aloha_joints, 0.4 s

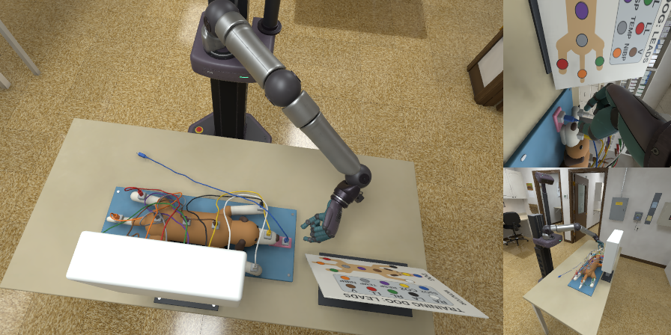R joints -37 84 31 42 77 -80 -123, 643 354 102, 23 -77 -60, 97 22 8, 12, tips 15 28 124, 15 66 126, 6 43 74, -10 40 66, -22 39 59. Torso joints 756. Base. Camera 920 159 1079, -44 0 -90, -12 99 5
[-0.650, 1.474, 0.546, 0.732, 1.346, -1.394, -2.149, 0.12, 0.015, 0.028, 0.124, 0.015, 0.066, 0.126, 0.006, 0.043, 0.074, -0.010, 0.040, 0.066, -0.022, 0.039, 0.059, 0.756, 0.000, 0.000, 0.000]

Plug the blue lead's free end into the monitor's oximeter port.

[-0.482, 1.202, 0.631, 1.080, 1.483, -1.572, -1.752, 0.12, 0.015, 0.028, 0.124, 0.015, 0.066, 0.125, 0.006, 0.043, 0.074, -0.010, 0.040, 0.066, -0.021, 0.039, 0.060, 0.756, 0.000, 0.000, 0.000]
